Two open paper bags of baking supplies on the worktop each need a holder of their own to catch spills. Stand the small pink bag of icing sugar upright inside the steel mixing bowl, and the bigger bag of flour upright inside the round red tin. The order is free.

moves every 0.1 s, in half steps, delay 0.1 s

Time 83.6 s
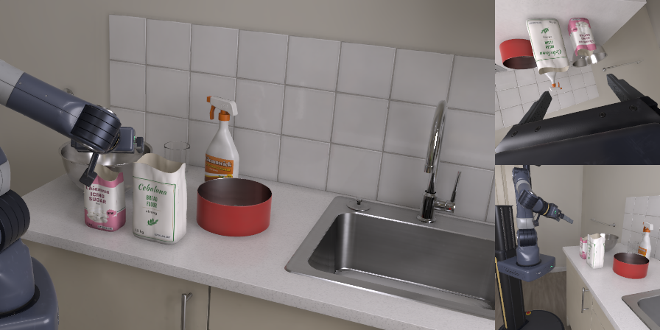C520 R436621592495546589400501494110e363560558

hold
R502502504496498498500
R503504512493494493500
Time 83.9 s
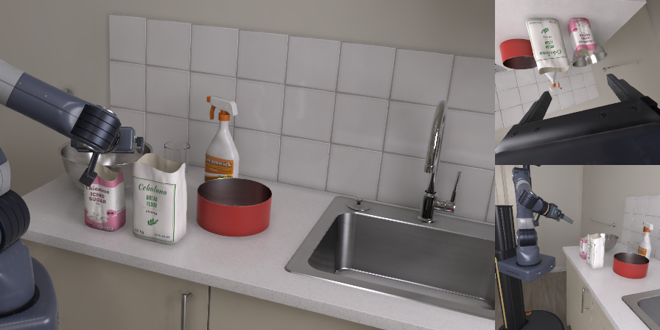C520 R436621592495547588400501494110e363560558

R502508522487490489500
R503512530479488486500
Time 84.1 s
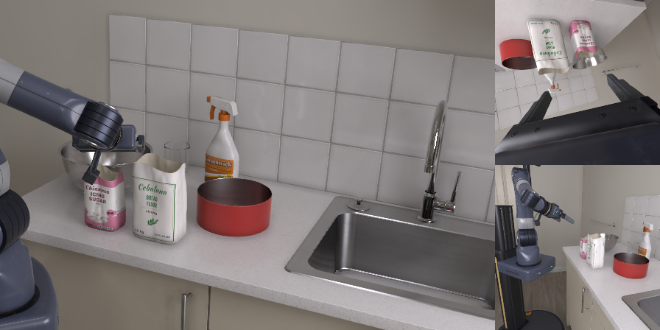C520 R436622594494551586401505490110e362560557

R503512532474484481500
R505510533474482479500
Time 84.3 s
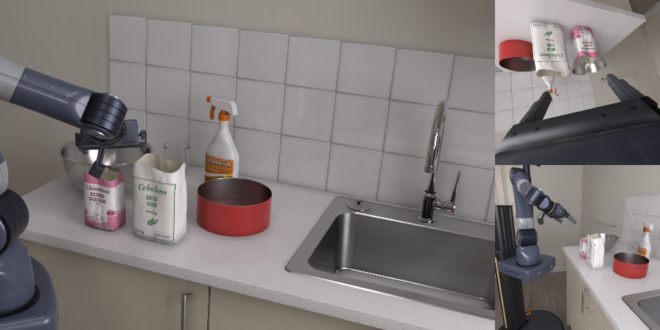C520 R437623598492560580402510483110e361561554

R505510531474482479500
R505510531474484481500
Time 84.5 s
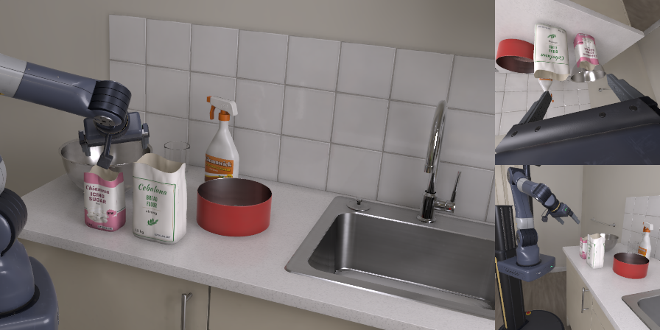C520 R437624602492568573404515475110e361561551

R503508528472484479500
R503508526472482479500
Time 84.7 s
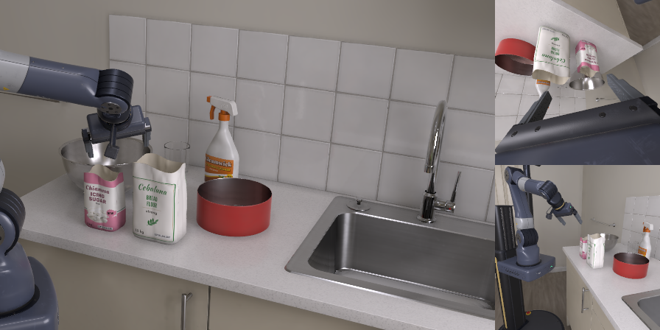C520 R438625606493576564407519467110e361561548

R505506527474482479500
R507508527474482481500
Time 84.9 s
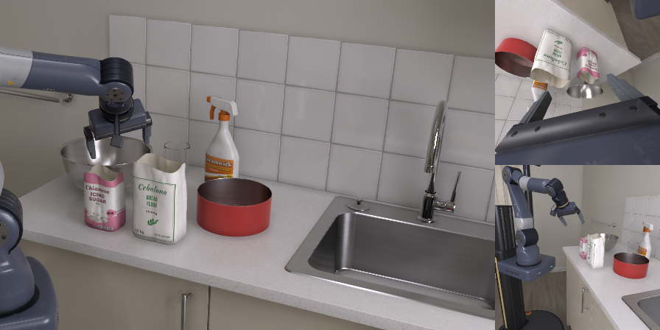C520 R438626609495583556412522459110e363560546

R506506525474482481500
R506506525474482479500
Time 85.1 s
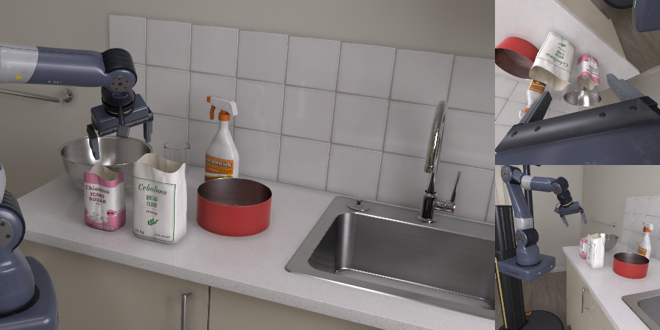C520 R439627612497588547416523450110e367560545

R508506525472482479500
R508506523472484479500
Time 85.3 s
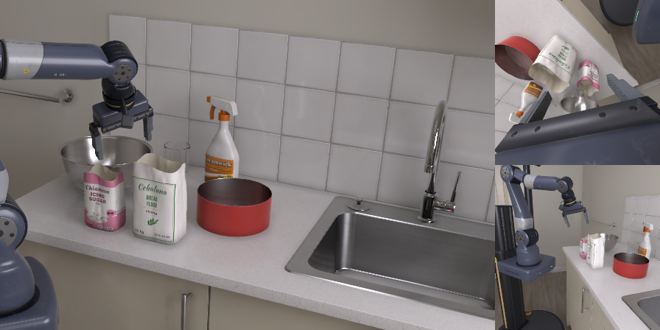C520 R439628615501593537422524442110e370559544

R508506525474482479500
R508506525474482479500
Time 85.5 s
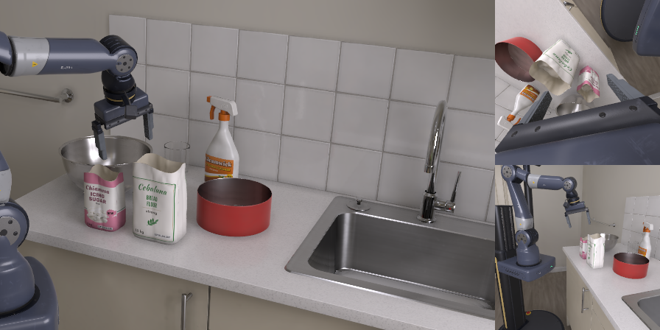C520 R440628618507596528428524435110e374559545

R510508525474482479500
R512508523474482481500
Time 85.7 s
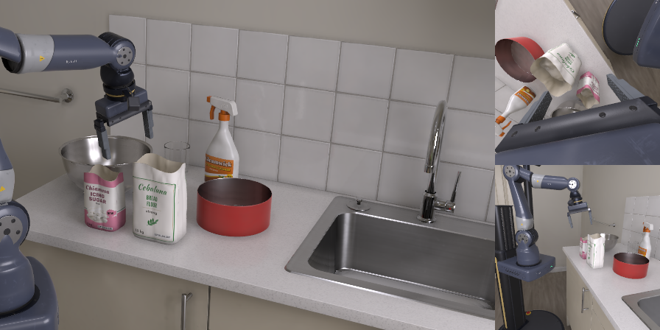C520 R441629621513597518435522428110e378558547

R512508523472482481500
R511508527472482479500
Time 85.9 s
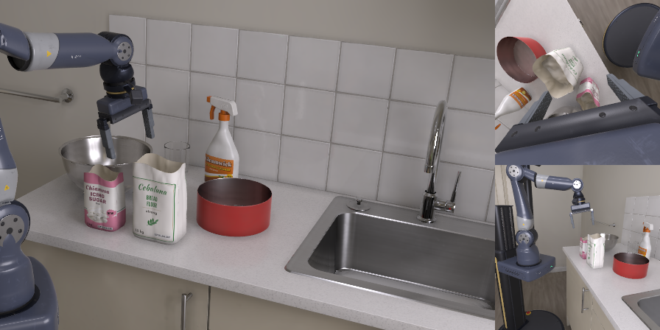C520 R442630623519598509441518421110e381558551

R513510527474482479500
R513512527474482479500
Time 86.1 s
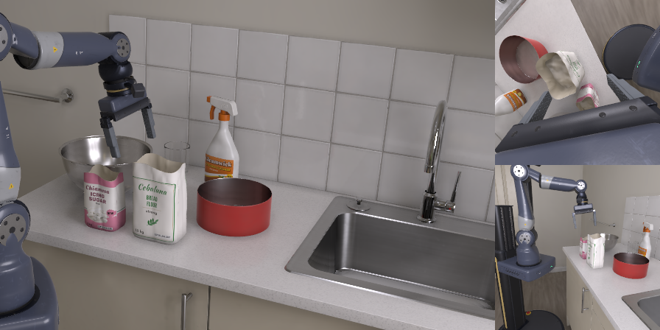C520 R443631627526597500448514416110e384558555

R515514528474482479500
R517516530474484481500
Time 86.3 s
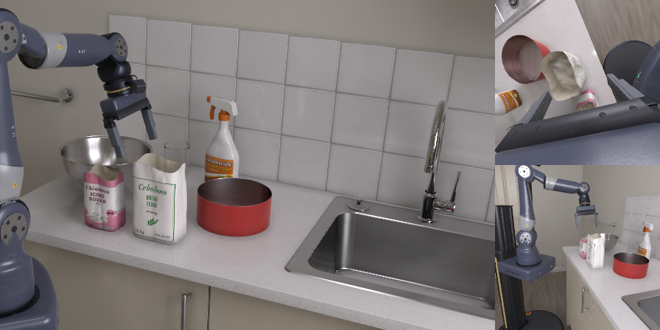C520 R445633630534594492455509411110e387558561

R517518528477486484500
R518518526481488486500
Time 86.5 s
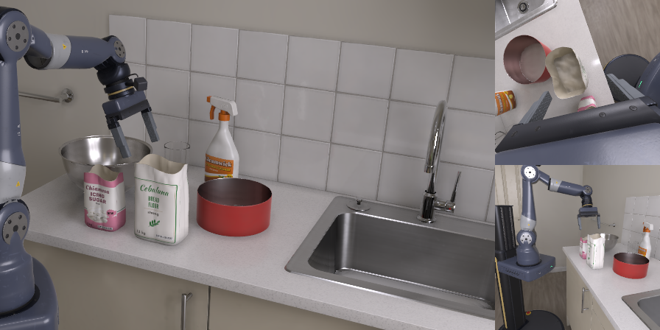C520 R447635634540591486460503408110e389559567

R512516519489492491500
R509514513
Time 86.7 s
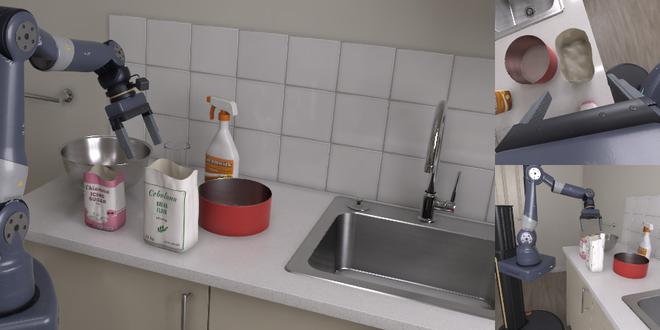C520 R448637636544588483463500407110e391560571

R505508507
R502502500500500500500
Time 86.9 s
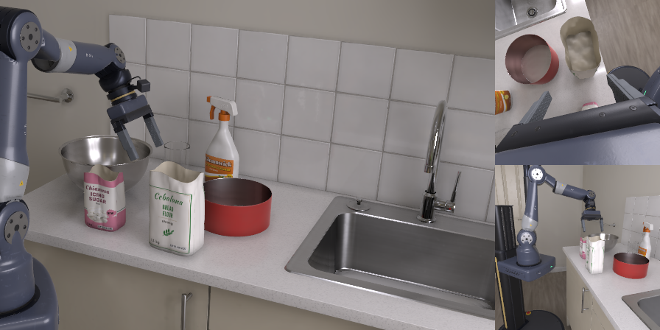C520 R449638637544588483463500407110e391560572

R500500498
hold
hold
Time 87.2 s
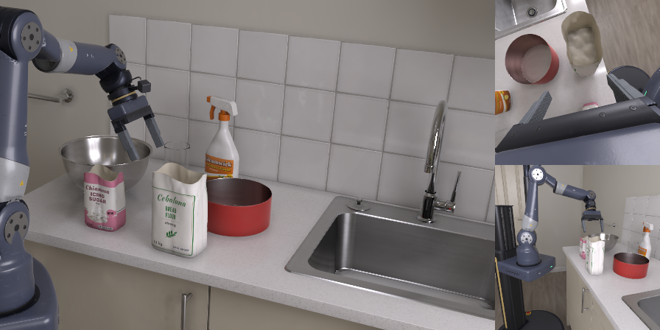C520 R449639637544588482464500407110e392560573

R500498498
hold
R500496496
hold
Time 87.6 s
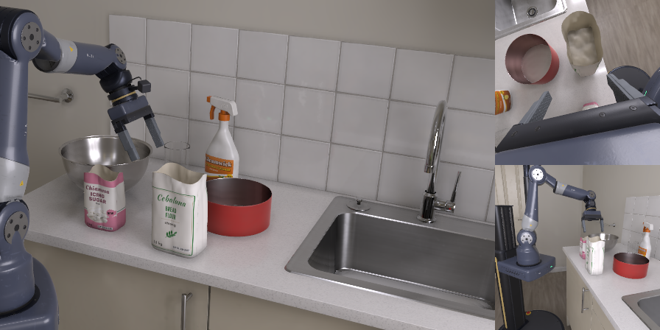C520 R449638637544588482464500407110e391560572

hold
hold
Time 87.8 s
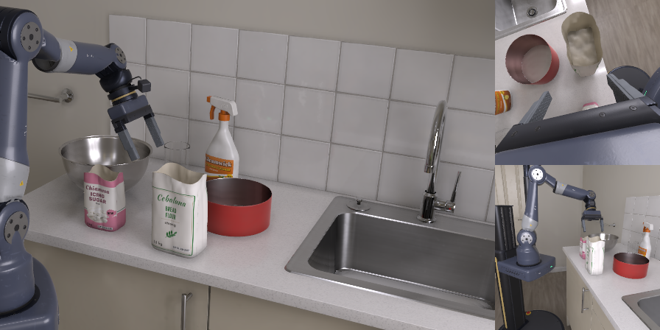C520 R449638637544588483464500407110e391560572

R505512488
R512526477500502500500
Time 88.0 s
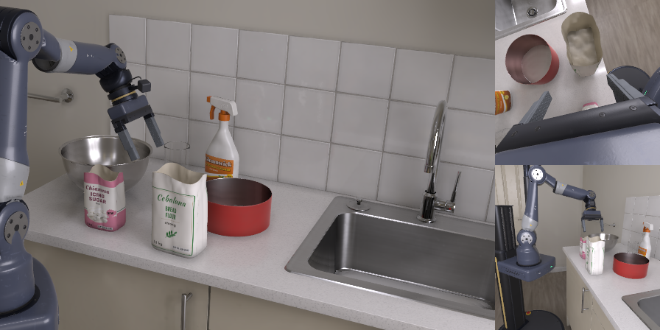C520 R449639636544588482464500407110e391560572

R519542466500506500500
R526554456500508500500
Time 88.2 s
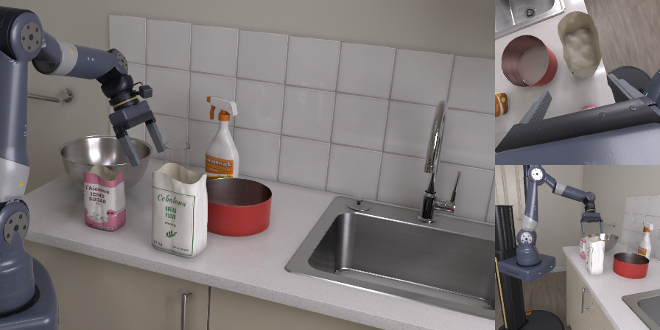C520 R451644633544588481462500408110e392560572

R535554455500508500500
R540548456500506500500
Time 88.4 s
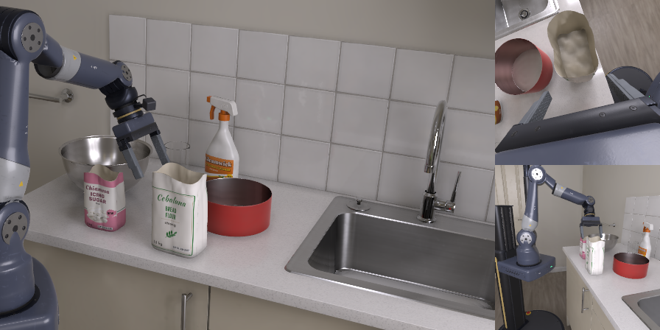C520 R455650628543588480459500409110e394560572

R542536464500504500500
R541520474
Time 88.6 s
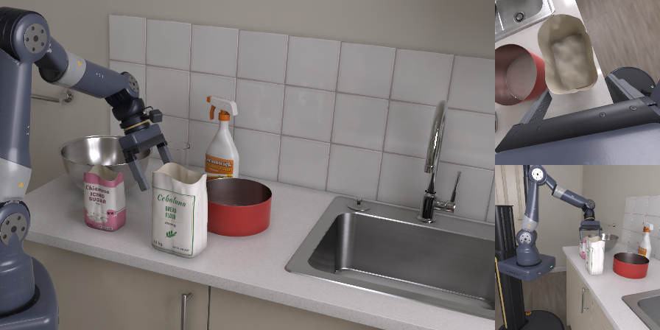C520 R460654624543588479457499410110e395561573

R538512480
R536510481
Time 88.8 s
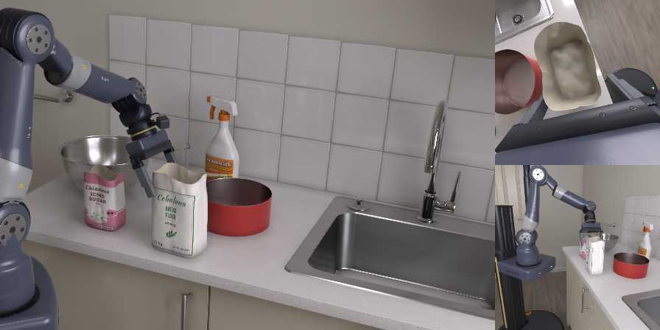C520 R464656622543588479457499410110e397561573

R534508481
R532508483
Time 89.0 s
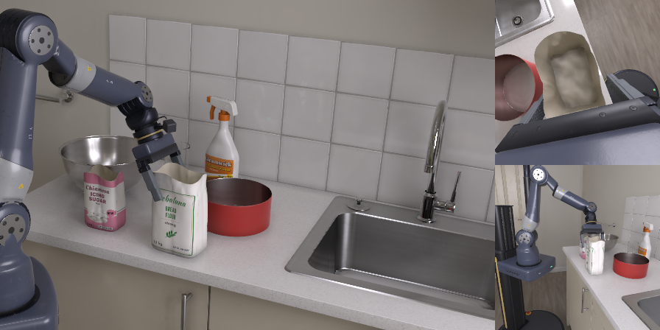C520 R468657620543588479457499410110e399561573

R523506486
R517504492
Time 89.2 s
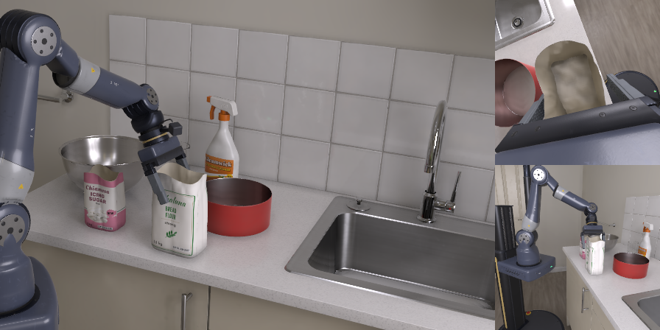C520 R471658619543588479457499410110e400562574

R509500495
hold
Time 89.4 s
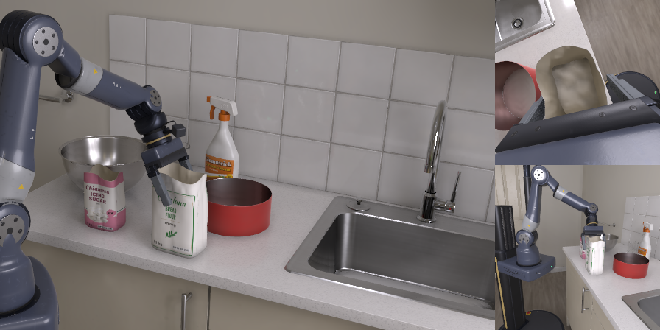C520 R472658618543588479457499410110e400562574

hold
hold
R498498498502500500460
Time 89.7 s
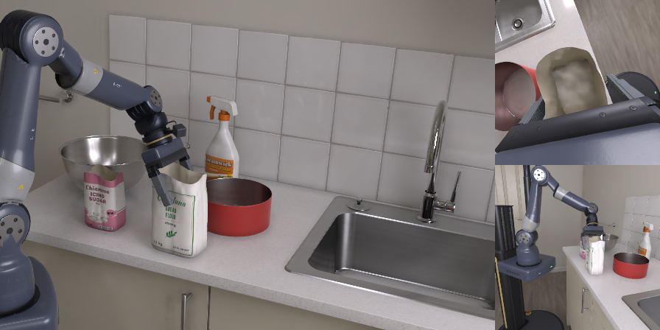C520 R472658618543588479457499410110e400562574

R498500498502500500460
R500500498500500500461
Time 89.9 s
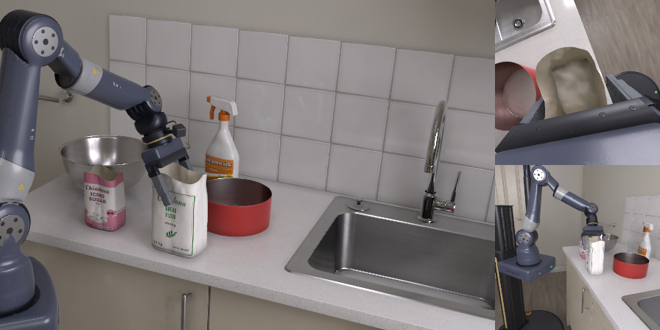C520 R472658618543588480457500410098e400562574

hold
hold
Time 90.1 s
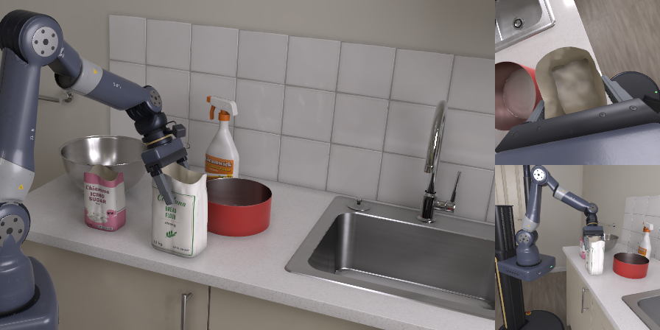C520 R472658619543588480457500410082e400562574

hold
hold
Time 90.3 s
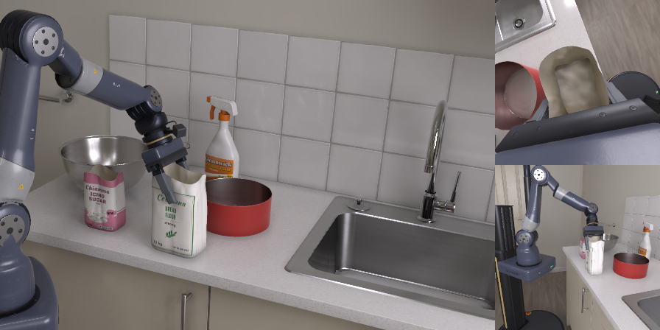C520 R472658619543588480457500410076e400562574

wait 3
R499490494
R499478494
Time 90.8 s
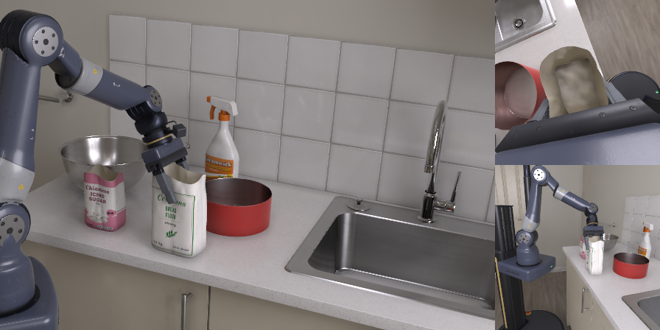C520 R472658619543588480457500410076e400562573

R498454496
R500430502500498498500
